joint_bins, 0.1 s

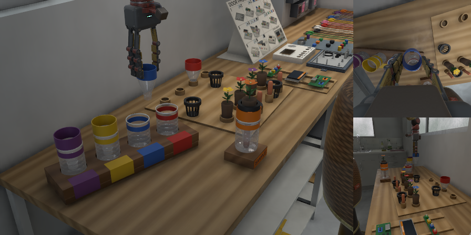R joints -35 31 22 73 0 53 27, 592 394 228, 0 0 -100, 15 -99 0, 56. Torso joints 295. Base. Camera -304 927 614, 72 -51 -47, -59 -81 -3

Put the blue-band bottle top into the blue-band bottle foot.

121 127 128 128 129 129 140 103 128 128 128 128
